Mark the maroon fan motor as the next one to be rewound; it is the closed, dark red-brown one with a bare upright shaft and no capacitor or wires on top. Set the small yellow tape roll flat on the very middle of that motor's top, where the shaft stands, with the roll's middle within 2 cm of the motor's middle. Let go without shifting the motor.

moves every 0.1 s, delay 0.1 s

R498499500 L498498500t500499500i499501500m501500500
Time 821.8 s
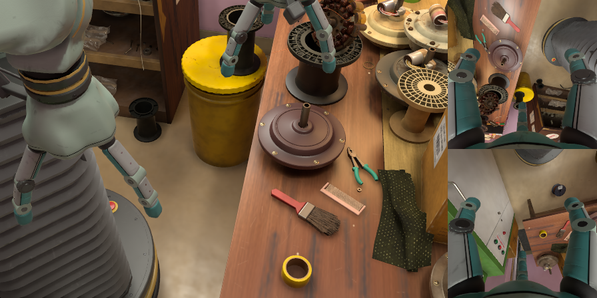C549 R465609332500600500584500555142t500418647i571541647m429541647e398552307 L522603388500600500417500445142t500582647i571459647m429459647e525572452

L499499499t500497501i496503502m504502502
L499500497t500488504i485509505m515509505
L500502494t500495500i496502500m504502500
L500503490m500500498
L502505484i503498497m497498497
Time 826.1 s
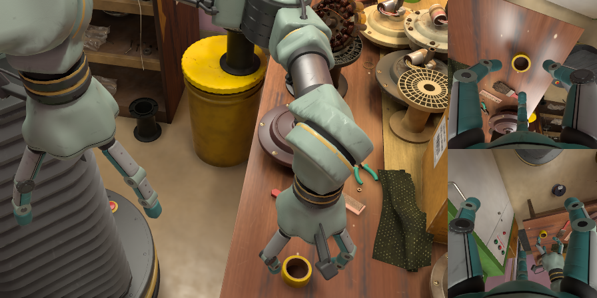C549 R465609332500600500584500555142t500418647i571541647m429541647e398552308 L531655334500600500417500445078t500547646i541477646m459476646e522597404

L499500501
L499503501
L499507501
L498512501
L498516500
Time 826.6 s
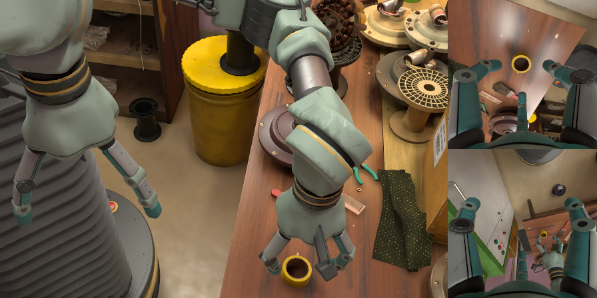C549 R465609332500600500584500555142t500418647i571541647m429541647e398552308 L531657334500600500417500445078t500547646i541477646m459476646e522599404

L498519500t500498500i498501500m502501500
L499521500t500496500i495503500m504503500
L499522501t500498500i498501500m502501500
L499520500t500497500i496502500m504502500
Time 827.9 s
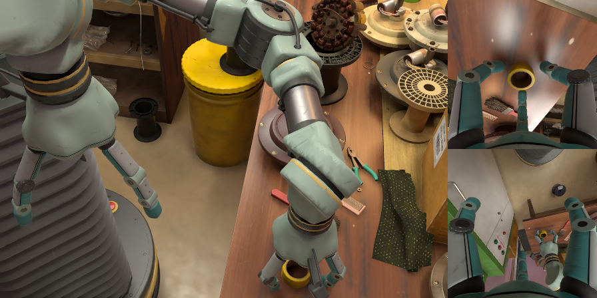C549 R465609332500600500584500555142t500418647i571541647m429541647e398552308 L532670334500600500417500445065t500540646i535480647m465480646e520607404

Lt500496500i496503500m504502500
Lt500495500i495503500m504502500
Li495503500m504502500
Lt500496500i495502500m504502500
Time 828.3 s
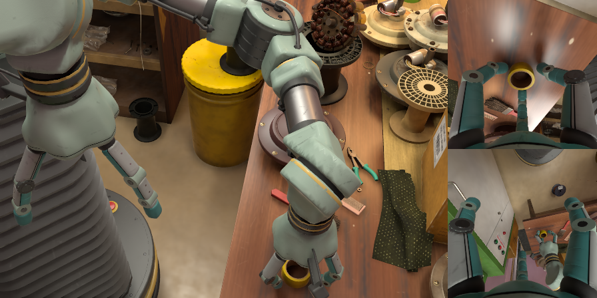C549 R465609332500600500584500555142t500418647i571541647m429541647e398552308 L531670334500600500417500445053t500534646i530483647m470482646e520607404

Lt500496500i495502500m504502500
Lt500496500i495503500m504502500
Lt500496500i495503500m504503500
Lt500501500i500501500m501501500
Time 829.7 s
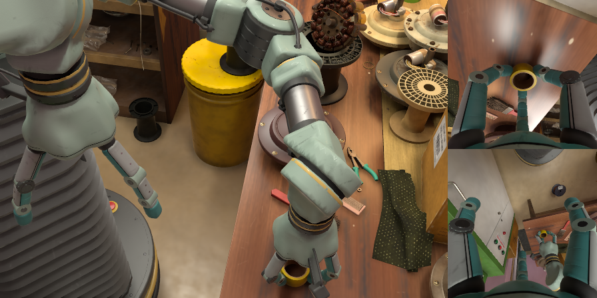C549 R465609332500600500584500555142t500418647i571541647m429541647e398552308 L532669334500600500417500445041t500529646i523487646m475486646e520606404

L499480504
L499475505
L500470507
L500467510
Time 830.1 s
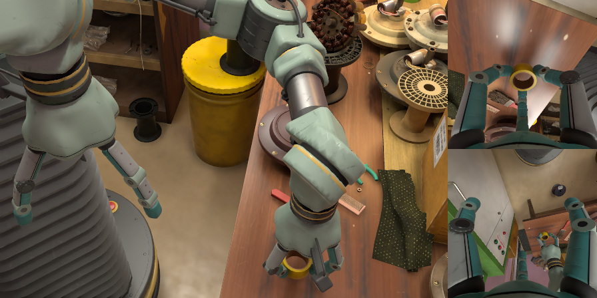C549 R465609332500600500584500555142t500418647i571541647m429541647e398552308 L532663335500600500417500445041t500529646i523487646m475486646e522602405

L501463513
L501461518
L502460523
L503460528
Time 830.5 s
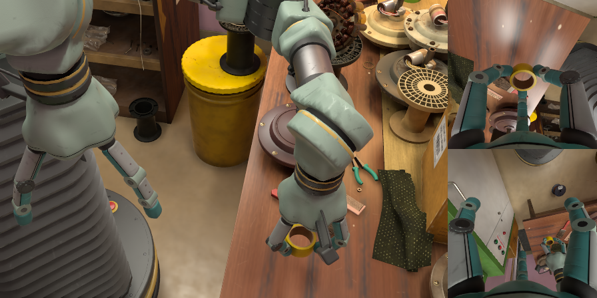C549 R465609332500600500584500555142t500418647i571541647m429541647e398552308 L533651340500600499417500445041t500529646i523487646m475486646e524596411

L503463534
L503465539
L504468544
L505469547
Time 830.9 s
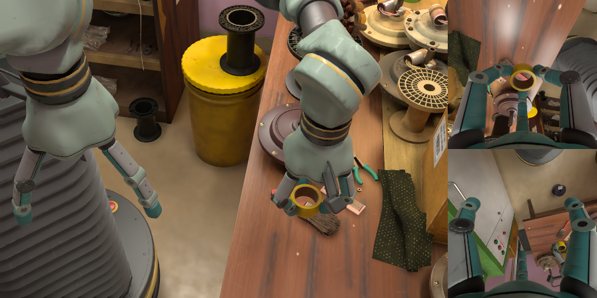C549 R465609332500600500584500555142t500418647i571541647m429541647e398552308 L535640352500600499417500445041t500529646i523487646m475486646e527589422

L505473550
L505476552
L505481553
L504485552
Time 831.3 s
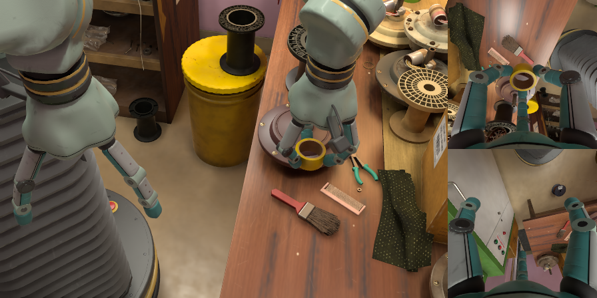C549 R465609332500600500584500555142t500418647i571541647m429541647e398552308 L537632368500600499417500445041t500529646i523487646m475486646e528585437

L504489551
L504493550
L504496549i488507495
L504500546
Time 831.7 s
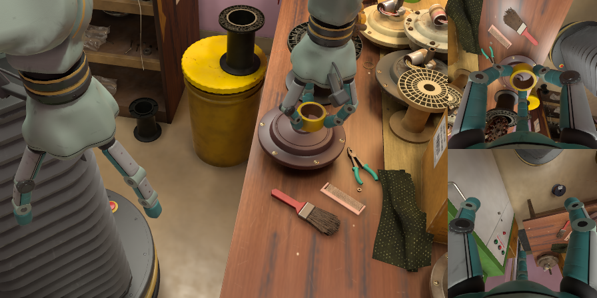C549 R465609332500600500584500555142t500418647i571541647m429541647e398552307 L539630385500600499417500445041t500529646i523487646m475486646e526584453

L504503542
L503507537
L503510531
L501512526
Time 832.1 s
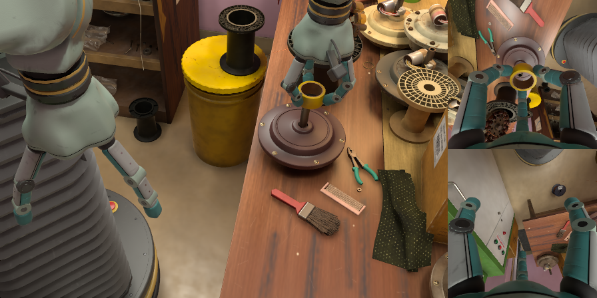C549 R465609332500600500584500555142t500418647i571541647m429541647e398552307 L541632397500600500417499445041t500529646i523487646m475486646e523585464

L501513520
L500513514
L500510509
L499507505
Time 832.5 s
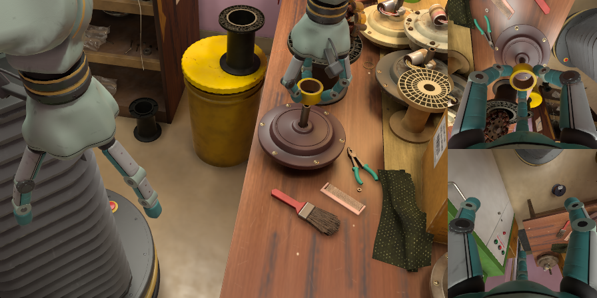C549 R465609332500600500584500555142t500418647i571541647m429541647e398552307 L542636403500600500417500445041t500529646i523487646m475486646e521586469

hold
L499501501
hold
hold
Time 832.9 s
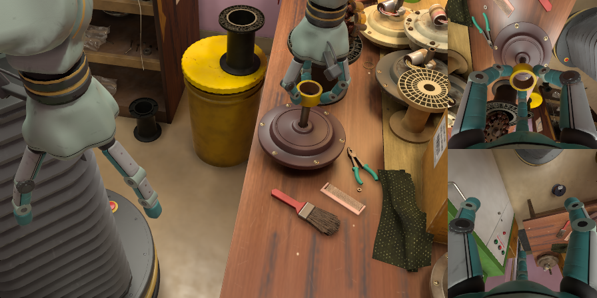C549 R465609332500600500584500555142t500418647i571541647m429541647e398552307 L542638403500600500417500445041t500529646i523487646m475486646e520586470

hold
L499499500
L499500499
L498503500
L498506500
L498509501
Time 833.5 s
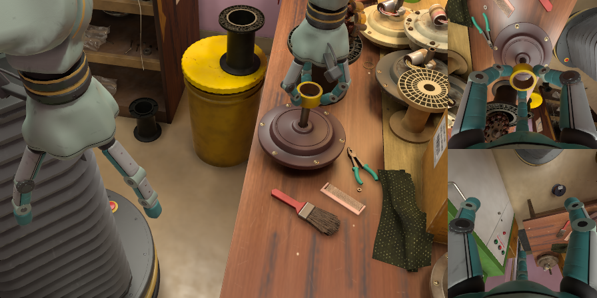C549 R465609332500600500584500555142t500418647i571541647m429541647e398552307 L542639403500600500417500445041t500529646i523487646m475486646e521586470

L499510501
L499512501
L499513500
L499515500
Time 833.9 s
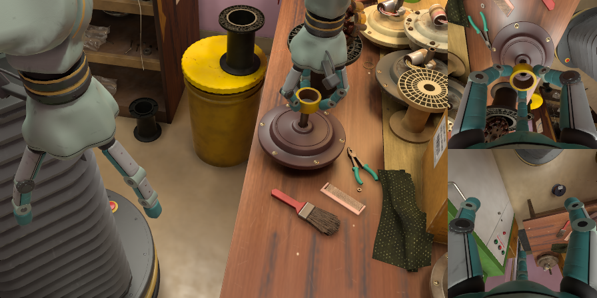C549 R465609332500600500584500555142t500418647i571541647m429541647e398552307 L542643403500600500417500445041t500529646i523487646m475486646e520587470

L499516501
L499516501
L498516501
L498514500
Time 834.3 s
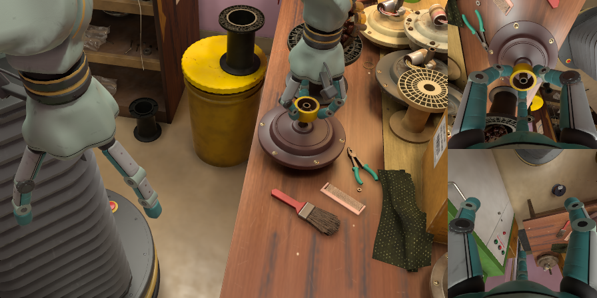C549 R465609332500600500584500555142t500418647i571541647m429541647e398552307 L542649403500600500417500445041t500529646i523487646m475486646e520588470

L498513500
L499510499
L499508500
L499506500
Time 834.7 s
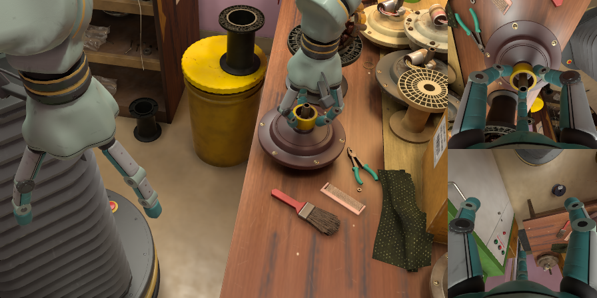C549 R465609332500600500584500555142t500418647i571541647m429541647e398552307 L542653403500600500417500445041t500529646i523487646m475486646e520588470

hold
L499501501
hold
hold
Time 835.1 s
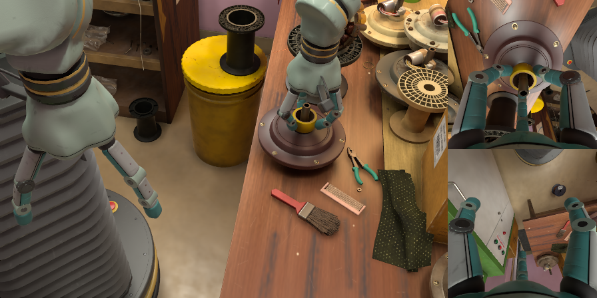C549 R465609332500600500584500555142t500418647i571541647m429541647e398552307 L542654403500600500417499445041t500529646i523487646m475486646e520589470

Lt500492497i491505497m509506496
L498499500t500497499i497502499m503502499
L498500500t500501500i501500500m499500500
Lt500502500i502499500m498499500
Lt500503500i503499500m497499500
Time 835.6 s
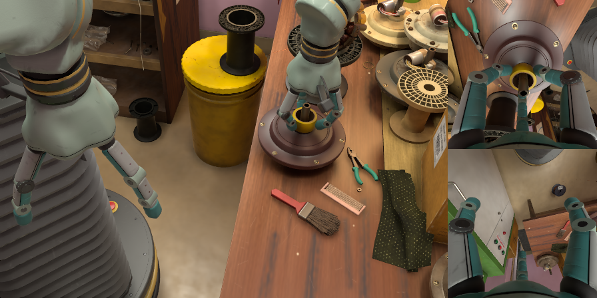C549 R465609332500600500584500555142t500418647i571541647m429541647e398552307 L542655403500600500417500445044t500530646i525486646m473485646e520589470

Lt500504500i503498500m497498500
Lt500512500i511493500m490494500
hold
Li508495500
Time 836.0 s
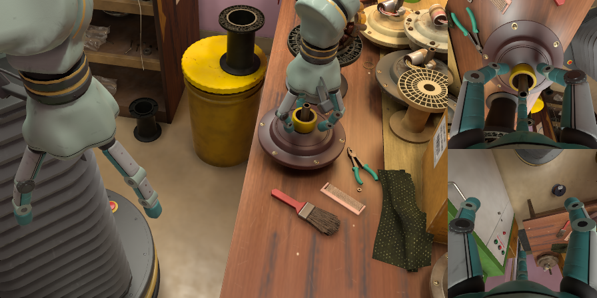C549 R465609332500600500584500555142t500418647i571541647m429541647e398552307 L542655403500600500417500445064t500541646i534480647m465480646e520589470

Lm497498500
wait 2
L499497500t500503500i503498500m497498500
L499495501t500505500i504498500m496498500
L499491500t500506500i506497500m495497500
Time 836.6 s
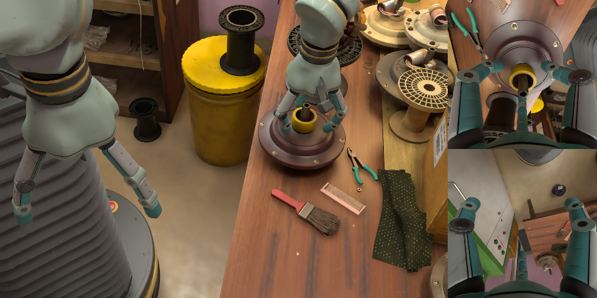C549 R465609332500600500584500555142t500418647i571541647m429541647e398552307 L542654403500600500417500445075t500546646i539477647m461477646e520589470

L499488501i504498500
L499483500t500505500i505497500m495497500
L499480501
L498476500t500506500i506497500m494497500
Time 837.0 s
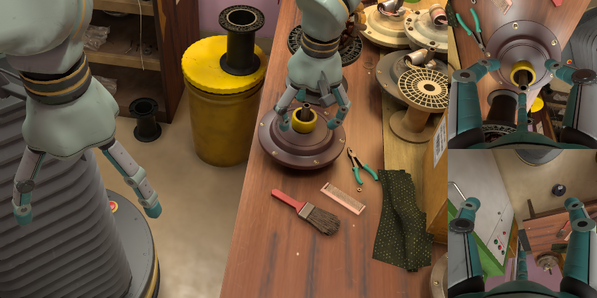C549 R465609332500600500584500555142t500418647i571541647m429541647e398552307 L542650403500600500417500445087t500552646i544474647m456474646e520588470

L497474501t500503500i503498500m497498500
L497471500t500506500i506497500m494497500
L497469501t500503500i503498500m497498500
L498466500t500507500i506496500m494496500
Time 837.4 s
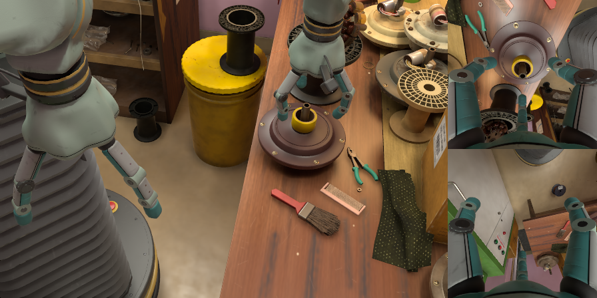C549 R465609332500600500584500555142t500418647i571541647m429541647e398552307 L542642403500600500417500445099t500557646i550471647m450471646e520587470

L498465500t500503500i502498500m498499500
L498464499t500507500i506496500m494496500
L498465499t500502500i502499500m498499500
L498465500t500507500i507497500m493496500
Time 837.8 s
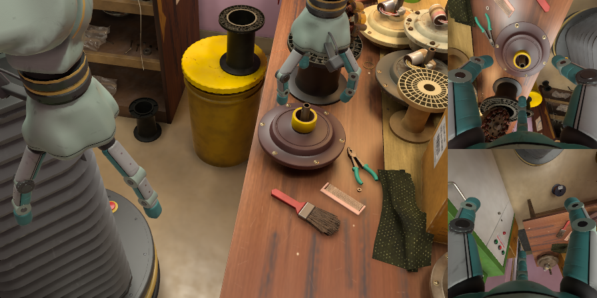C549 R465609332500600500584500555142t500418647i571541647m429541647e398552307 L541631403500600500417500445111t500564646i555468647m445468647e521585469

L498466501t500502500i502499500m498499500
L498468501t500508500i507496500m493496500
L499470500t500502500i502499500m498499500
L499473500t500508500i507496500m493496500
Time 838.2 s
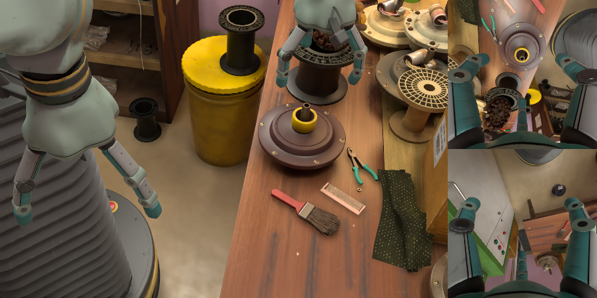C549 R465609332500600500584500555142t500418647i571541647m429541647e398552307 L541621403500600500417499445124t500570646i560465647m440465647e521583467

L499475500t500502500i502499500m498499500
L499479500t500508500i507496500m493496500
L499483500t500502500i502499500m498499500
L499487500t500508500i507496500m493496500
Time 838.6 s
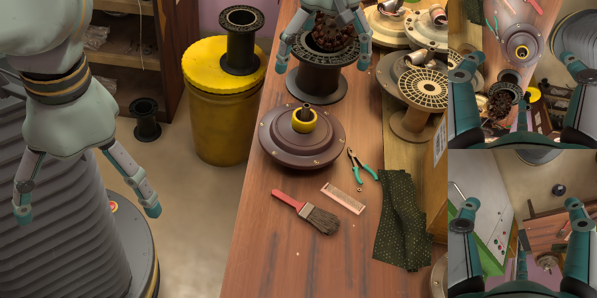C549 R465609332500600500584500555142t500418647i571541647m429541647e398552307 L542614403500600500417499445138t500577646i566462647m434461647e522581465

L499491500t500505500
hold
hold
hold
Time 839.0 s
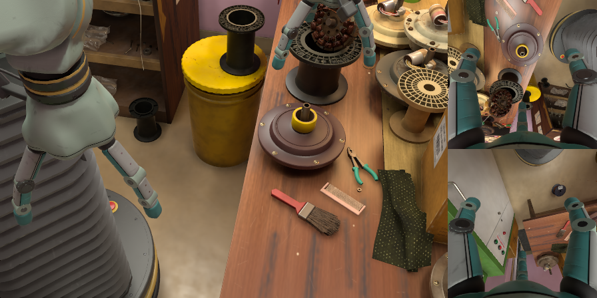C549 R465609332500600500584500555142t500418647i571541647m429541647e398552307 L542612403500600500417499445142t500582646i572459647m429459647e522580465

hold
hold
hold
hold
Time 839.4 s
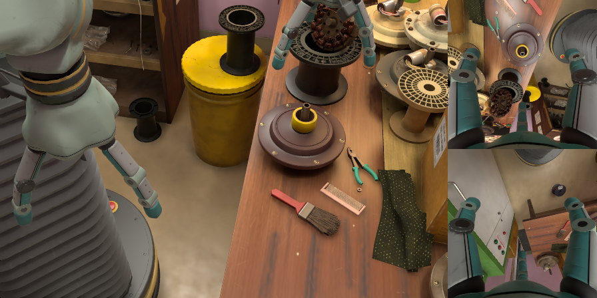C549 R465609332500600500584500555142t500418647i571541647m429541647e398552307 L542612403500600500417500445142t500582646i571459647m429459647e522580465

hold
hold
hold
hold
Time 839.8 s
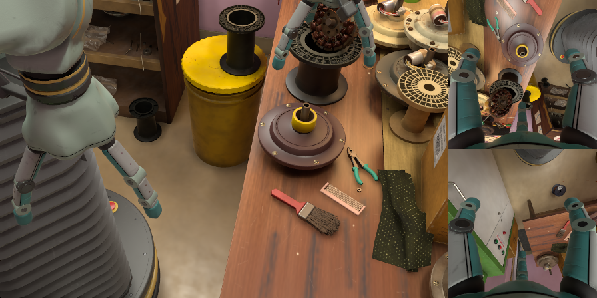C549 R465609332500600500584500555142t500418647i571541647m429541647e398552307 L542612403500600500417500445142t500582646i571459647m429459647e522580465

done
